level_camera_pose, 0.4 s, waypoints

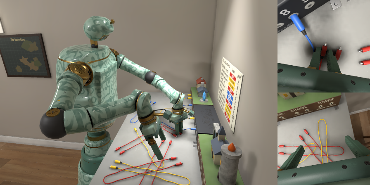R 68 469 609, 37 93 -8, -21 0 -98, 110. L 212 625 944, 7 99 -10, -81 0 -59, 18. Base. Camera 641, -2 36 93, 100 5 0
R517617402537593492479500402110 L553656486507599490419500441018 B500500500

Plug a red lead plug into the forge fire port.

L553657486507599490419500441000
